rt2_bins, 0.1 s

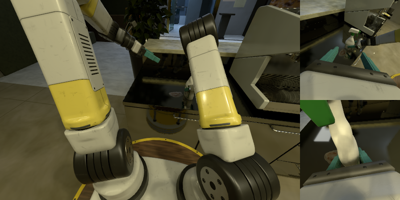R 755 -147 66, 74 23 -64, 30 -96 0, 57. L 620 116 346, 41 -72 -56, -87 -50 1, 86. Camera -51 16 592, 76 14 -64, 18 -98 0

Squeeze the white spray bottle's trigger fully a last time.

0 128 128 128 128 128 128 33 128 128 128 128 128 128 57
